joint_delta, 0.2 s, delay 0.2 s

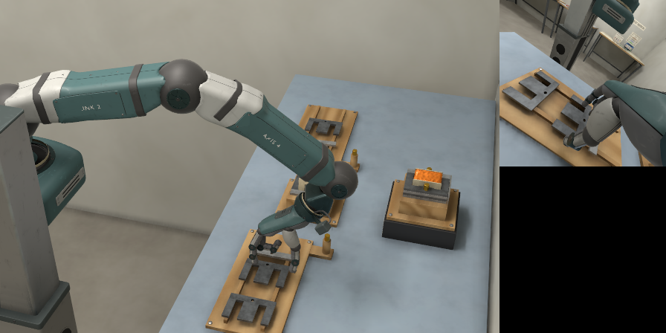R joints 77 72 58 89 -164, 153 -500 52, -17 0 -99, -1 100 0, 44, tips 15 6 125, 15 87 125, 6 43 74. Torso joints 739. Base. Camera -943 -785 1082, 79 24 -57, 29 -96 0

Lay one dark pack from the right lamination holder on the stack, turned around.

R500520483497502501i500500500m500500500 B500500500
